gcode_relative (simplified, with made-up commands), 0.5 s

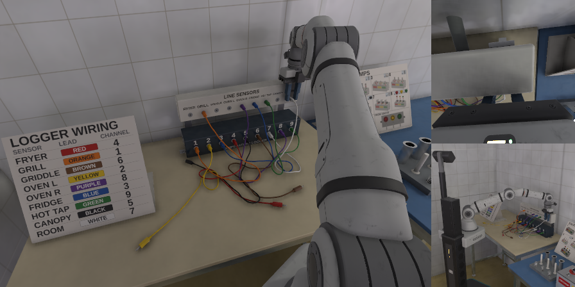R 546 -559 175, 1 0 -100, -42 -91 -1, 26. Base. Camera 70 199 568, 65 -49 -58, -63 -78 -5

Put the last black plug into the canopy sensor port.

G91 G1 X6.6 Y42.1 Z30.6 A-0.8 B0.2 C3.8 S26.5
